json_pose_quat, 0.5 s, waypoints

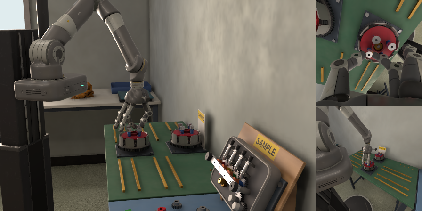R 374 229 124, 0 1 -100, -68 -73 0, 15, tips 0 -21 175, 30 99 175, 0 18 178, -30 99 175. Base. Camera 1012 -1365 594, -31 93 -22, 95 32 -1
{"arm": {"position": [0.374, 0.229, 0.124], "rotation": [0.003, -0.931, 0.364, 0.002], "gripper": 0.015, "thumb": [0.000, -0.021, 0.175], "index": [0.030, 0.099, 0.175], "middle": [0.000, 0.018, 0.178], "ring": [-0.030, 0.099, 0.175]}, "base": [0.000, 0.000, 0.000]}

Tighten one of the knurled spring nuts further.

{"arm": {"position": [0.375, 0.228, 0.124], "rotation": [0.001, -0.618, 0.786, -0.001], "gripper": 0.000, "thumb": [0.000, -0.007, 0.170], "middle": [0.000, -0.003, 0.169]}}
